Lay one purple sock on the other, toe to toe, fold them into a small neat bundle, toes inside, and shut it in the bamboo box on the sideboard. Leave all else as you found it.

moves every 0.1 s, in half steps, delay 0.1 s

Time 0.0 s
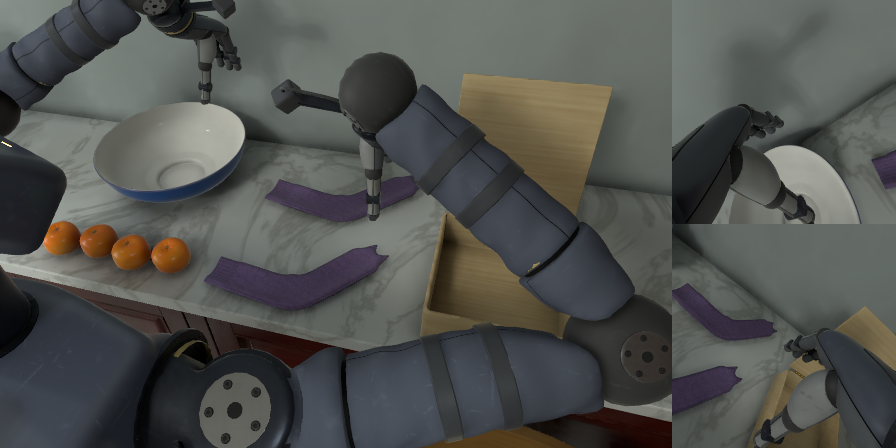C544 R512613385500600500528500596096t515488623i521606624m504606625r487607622l472604602e558601312 L445611456500600500472500404096t515512623i521394624m504394625r487393622l472396602e367597417

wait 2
Li501500500r500511501l500502501
Li502500500m501500500r500542494l502524507
Li502500500m502500500r502563467l506554496
Lr503549448l507560468
Ll505537455
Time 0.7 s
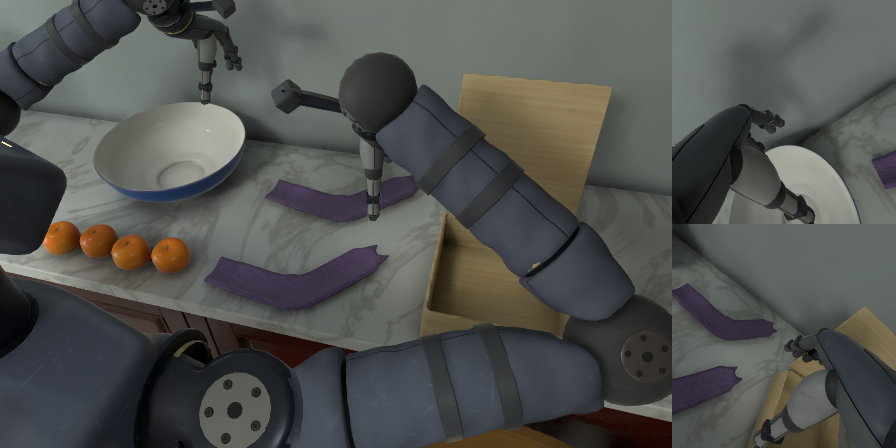C544 R512613385500600500528500596096t515488623i521606624m504606625r487607622l472604602e558601312 L445611456500600500472500404096t515512623i523395624m505394625r489451601l476439605e367597417

Ll501510466
Ll500500486
Lr500500498l500498495
Lr500499496l500499497
Ri501500500r500489501l500498501
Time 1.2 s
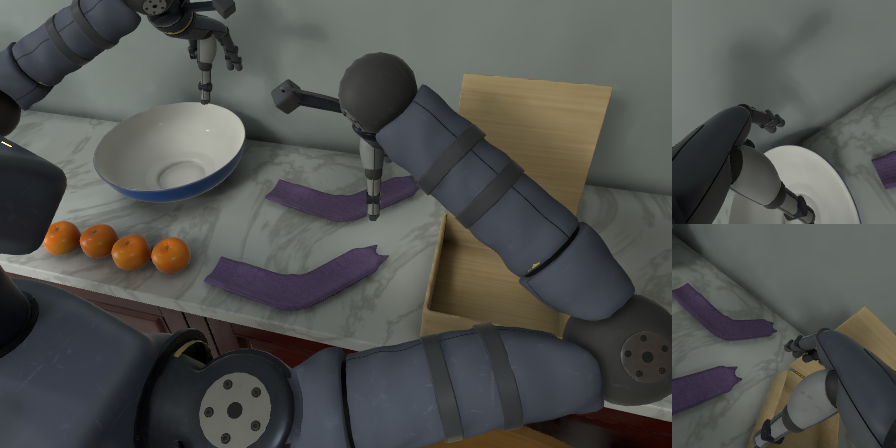C544 R512613385500600500528500596096t515488623i521606624m504606625r487607622l472604602e558601312 L445611456500600500472500404096t515512623i523394624m506394625r490460569l479461561e367597417

Ri502500500m501500500r500458494l502476507 Lr500500498
Ri502500500m502500500r502437467l506446496 Lr500500499
Rm502500500r503451448l507440468
Rl505463455
Rl501490466
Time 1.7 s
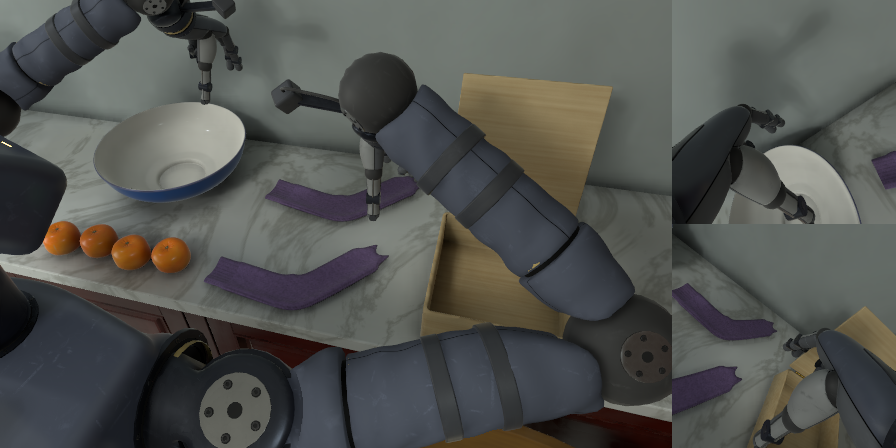C544 R512613385500600500528500596096t515488623i523605624m506606625r490540580l478541585e558601312 L445611456500600500472500404096t515512623i523394624m506394625r490460566l478461560e367597417

Rl500500486
Rt500501500i500498501m500499500r500501495l500501494 Lt500499500i501502500m500501500
R502502510t500509501i500488501m500491500 L504504498t500491501i500512501m500509500
R504508526500498500500t500511501i500486501m500488500 L510508492500502498500t500488501i500515501m500512500
R511518552500494502500t500514501i501489500m500488500r500500499 L522518486498506498500t500486501i500513500m500512500
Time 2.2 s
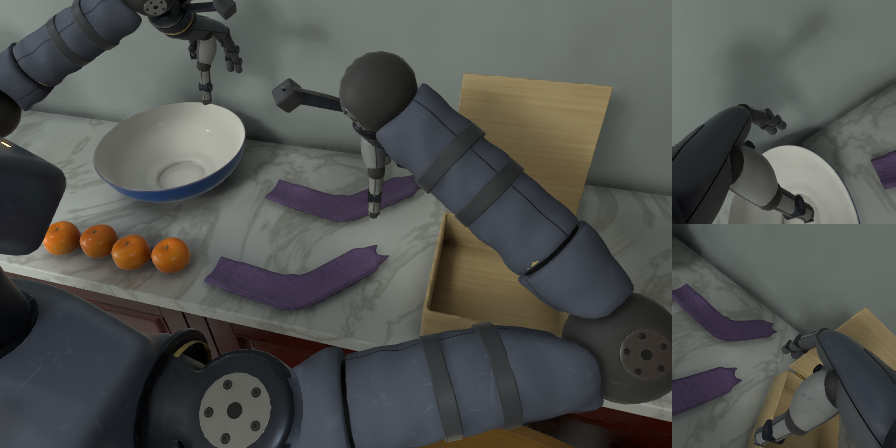C544 R512613386500600500528500596090t515493624i523597626m506601625r490540567l479539560e558601312 L446612456500600500472500404090t515507624i523403625m506400625r490460566l478461560e367597417

R517526580500490502500t500512500i501490500m500488500 L532526480498510496500t500489500i500512500m500512500
R522530598500488502500t500512500i500489500m500488500 L540532475498512496500t500490500i500512500m500512500
R522534606502488502500t500513500i500489500m500488500 L544536473498510496500t500489500i500513500m500512500
R522538606502488502500t500512500i500489500m500488500e489508554 L542540471498510496500t500488500i500512500m500512500
R520540602502490502500t500510500i500488500m500488500 L540542471498510496500t500489500i500511500m500512500
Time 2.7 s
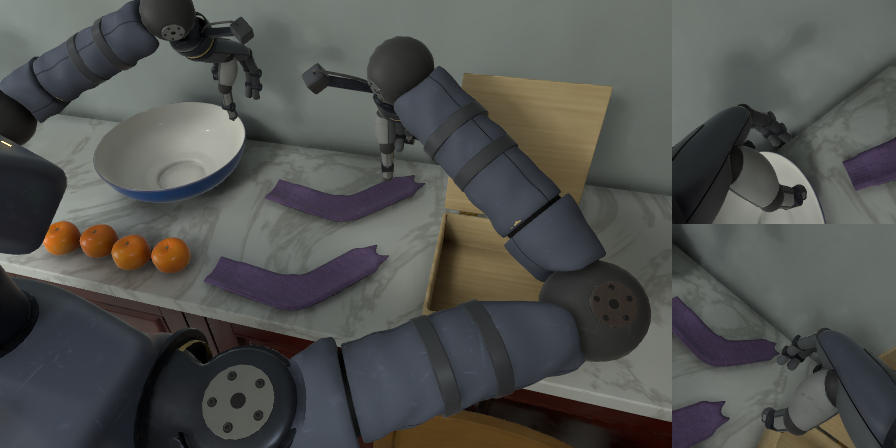C544 R517621410498600499518501598052t515513624i524579626m506581625r490540566l479539560e557604324 L456620450504600498463500407052t515488624i523424625m506419625r490460566l478461560e370602418

R519542596502490500500t500509500i500494500m500489500 L538546473498510496500t500490500i500505500m500511500
R517548592502490500500t500507500i500494500m500495500 L538550475498508496500t500492500i500503500m500505500
R517550586504492500500t500503500m500496500 L536552477500506496500t500497500m500503500
R515552576504494502500t500499500m500499500 L532554480500506496500t500501500
R513556556502496502500t500506499i499496499m500495499r500500499l500501499 L522558486500506498500t500495499i500504499m500504499r500500499l501500499e504530502
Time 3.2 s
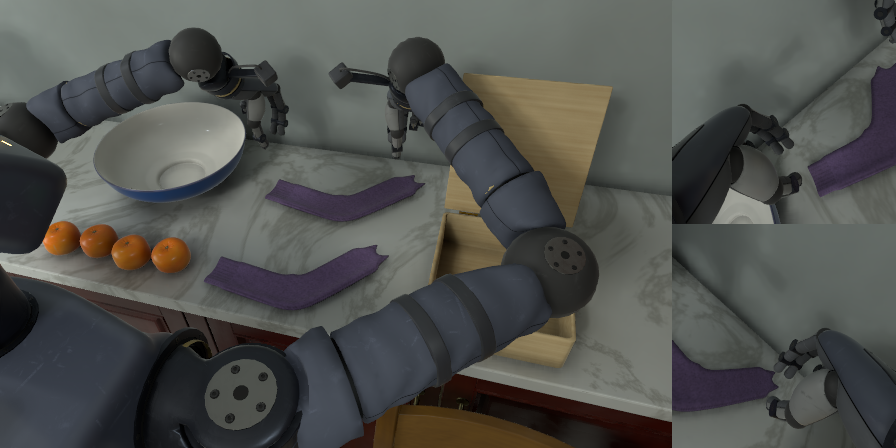C544 R521634435497600500509501600029t515524624i524568626m506569625r490540566l479539560e552608339 L467634443507600497456500410030t515476625i523432625m506431625r490460566l478461560e375610419

R506560532t500502500i500500499m500499500r499500500l501500500e494510512 L512562492t500499500i500501500m501500500r499500500l501500500e498528500
R502562514i500501500r499500500e500522500 L504562496t500494499i500502500m500502499r500500499l500500499e494532498
R502560504m500502500r500500501e500530494 L500562496498500498500t500501500i500498500m500499500r500500501l500500501e492532500
R500552500 L500552498t500501500l501500500e492524500
R500538498 L498538500500500500500i500498500l501500500e496520500
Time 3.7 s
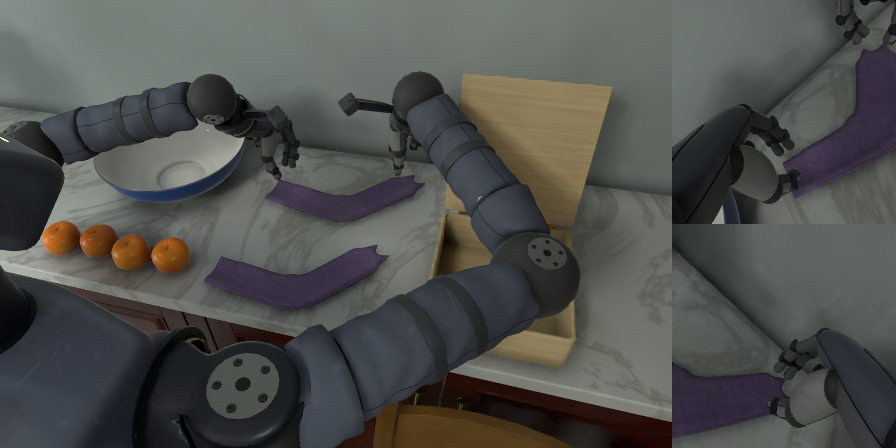C544 R523651442496600500508500600027t515526624i524568625m506568625r490540566l479539560e550613343 L469651441508600496454500411025t515473624i523433625m506433625r490460566l479461560e375618418

R500518500 L500516502e500514498
Le500508498
L500500498
R498500498500498500500
hold
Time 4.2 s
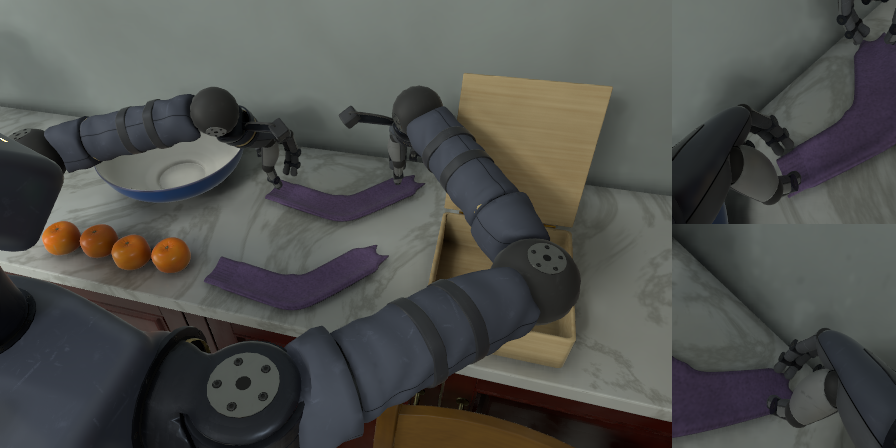C544 R523654442496600500508500600027t515526624i524568626m506568625r490540567l479539560e551615342 L469654441508600496454500411027t515474624i523432625m506432625r490460567l479461560e374621418

hold
R500504500 L500504498
R500512500 L498512498
R500522498 L498522498
R500532498 L498530500
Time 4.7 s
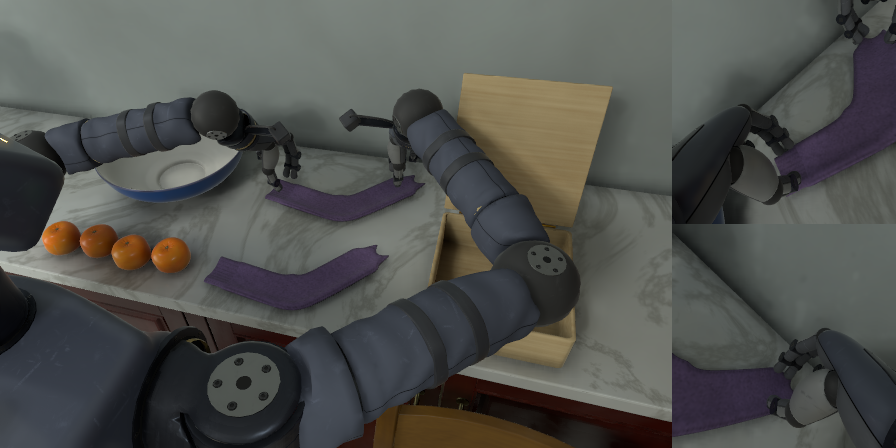C544 R523656442496600500507500600027t515526624i524568626m506568625r490540567l479539560e551616342 L469656441508600496454500411027t515474624i523432625m506432625r490460567l479461560e374622418

R500532498 L498532500
R500528500 L500528498
R500520500 L500520498
R500512500 L500512500
R500508498 L500508500
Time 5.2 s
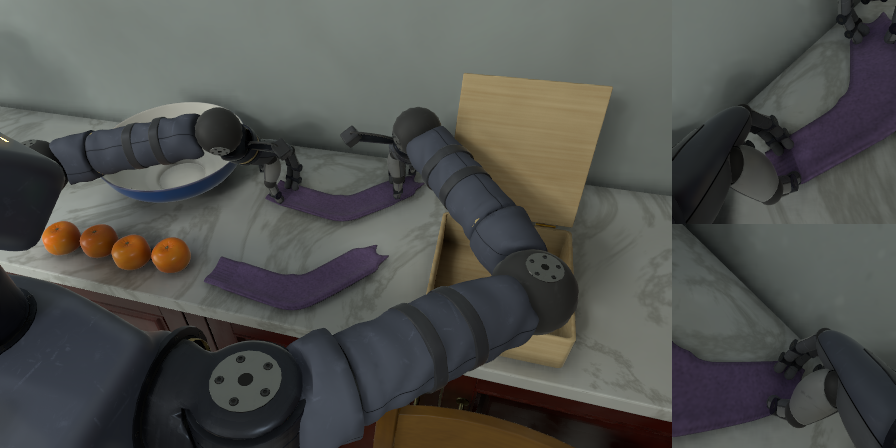C544 R523663441496600500507500600027t515526625i524568626m506568625r490540567l479539560e551619341 L469663441508600496454500411027t515474624i523432625m506432625r490460567l479461560e373626418

hold
Lm500500501
Lt500497500i500501500r500500499
Rm501500501 Lt501492499i500503500m500502500r500500497l500500498
Lt501491498i500504499m500503499l500500497
Lt500494499r500500497
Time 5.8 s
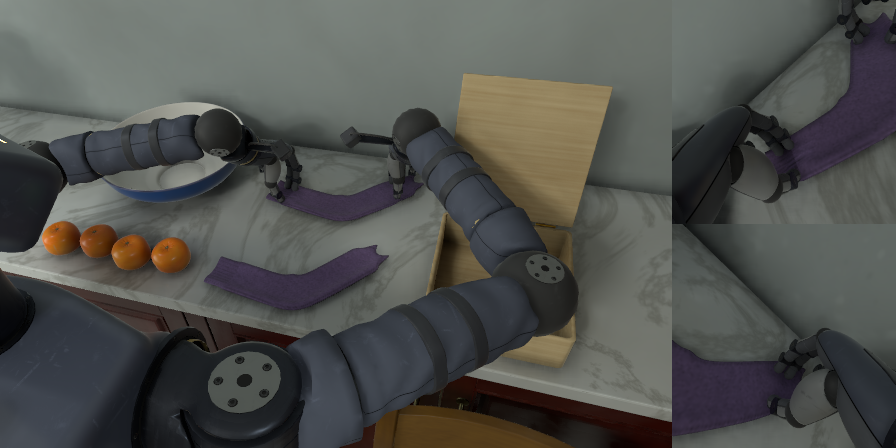C544 R523663441496600501507500600027t515526624i524568626m506568625r490540567l479539560e551619341 L469663441508600497454501411021t516470624i523434625m506434624r490460565l479461558e373627418

Lt499499500i500501500m500501500r500500497l501500497
Rt500499500 Lt499502501i500499501r500500497
Lt499503501m500499501r500499498l500499498
Rm500501501 Ll500499500
Lm500500501r500499501
Rt500501500i500497499m499498500 Lt500501500i500501500m500501501r500500502l500500502
Rt500504500i500495500m500495500 Lt501490497i499506499m500506499
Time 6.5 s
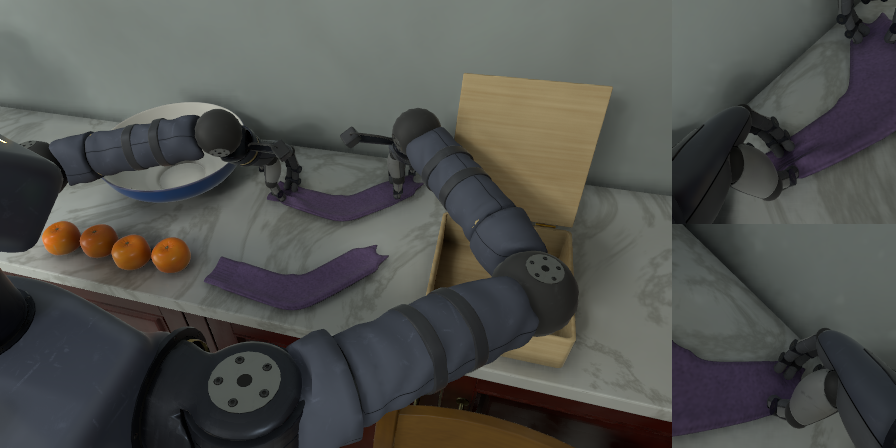C544 R523663441496600501507499600027t515526624i524568625m507567625r490540567l479539560e551619341 L469663441508600496454501411017t515468624i523435625m506435624r490459561l479460555e373627418

Rm500495500 Lt503477491i499512496m500512496r499500499l500500499
Rt500505500i500496500m500495500 Lt504467484i498517493m499516493r500500497l500500498
Rt500504500i500495500m500495500 Lt503476487i498514494m499512494
Rt500504500i500495500m500495500 Lm499510495r500499497l500499498
Rt500505500i500495500m500495500 Lt502478489i498514495l501499498
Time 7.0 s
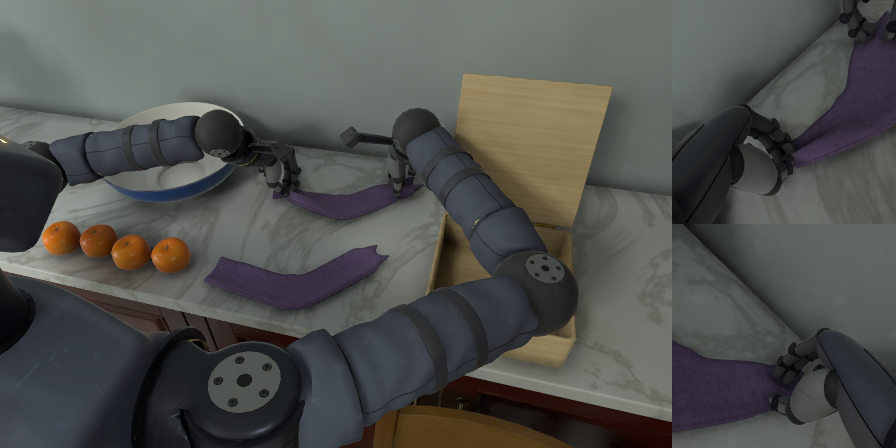C544 R523663441496600501507500600014t515530624i524560625m506559625r490540567l479539560e551619341 L469663441508600496454500411000t517454619i523442623m505446621r490459560l478460554e373627418

Rt500505500i500495500m500495500 L500502502t503478488i498515495m500510496r500499497l500499498
Rt500505500i500495500m500495500 Lt503477488i498516494m501510496l500499498
Rt500506500i500494500m500495500 Lt502476487i497517493m501511495r500499498
Rt500506500i500494500m500495500 Li496517493
Rt500507499i500494499m500495500 Lt502475486i496518493m498512494r499499499
